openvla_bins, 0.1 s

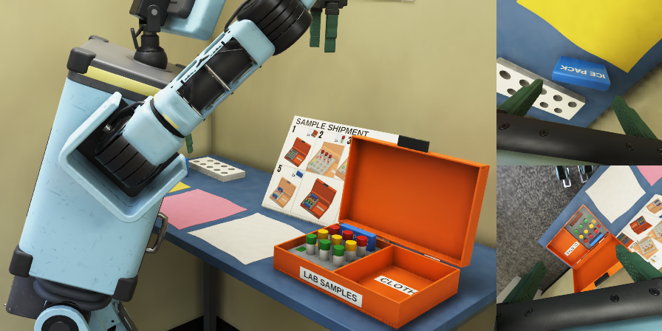R 153 -254 1232, -2 96 28, -14 -28 95, 110. L -253 -67 2091, 12 87 47, -84 -17 52, 110. Base. Camera 636, 2 -96 -28

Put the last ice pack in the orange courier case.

128 128 128 128 128 128 255 128 131 129 128 128 128 255 128 128 128
